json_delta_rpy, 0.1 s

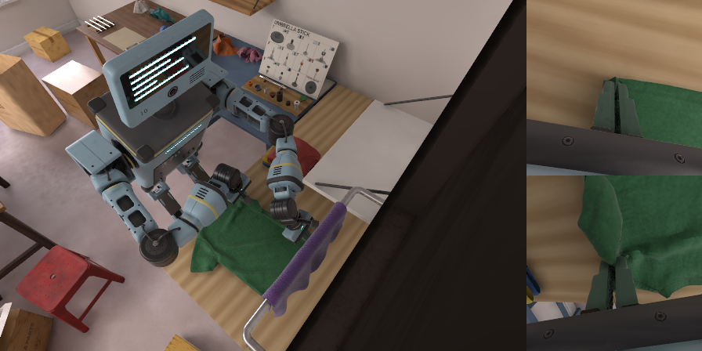R 381 48 856, 3 25 -97, -1 -97 -25, 5. L 686 65 834, 47 18 -87, 2 -98 -19, 2. Base. Camera 853 -355 1854, -39 43 -81, 78 63 -4

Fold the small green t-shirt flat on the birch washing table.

{"right": {"position": {"x": 0.7, "y": -9.7, "z": 0.1}, "rotation": {"roll": 1.6, "pitch": 0.0, "yaw": -0.4}, "grip": 0.06}, "left": {"position": {"x": 0.2, "y": -6.3, "z": 0.7}, "rotation": {"roll": 1.0, "pitch": -0.3, "yaw": 0.0}, "grip": 0.05}}
